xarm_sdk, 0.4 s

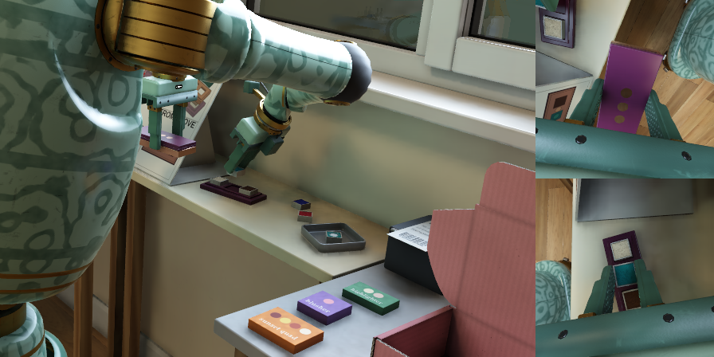R 587 15 63, 2 55 -83, 100 -3 0, 26. L 462 91 116, 1 0 -100, -100 -1 -1, 49. Base. Camera -559 -860 513, 78 54 -31, 59 -80 9
right.set_servo_cartesian([587.2, 15.2, 62.5, 180.0, -33.4, 88.4])
right.set_gripper_position(198)
left.set_servo_cartesian([462.3, 90.9, 116.1, -179.7, 0.0, -89.3])
left.set_gripper_position(381)
base.move(0.0, 0.0, 0.0)

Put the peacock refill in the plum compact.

right.set_servo_cartesian([586.8, 16.1, 50.9, 179.7, -33.5, 90.7])
right.set_gripper_position(105)
left.set_servo_cartesian([462.3, 90.9, 116.3, -179.8, 0.0, -89.3])
left.set_gripper_position(303)
base.move(0.3, 0.1, 0.0)
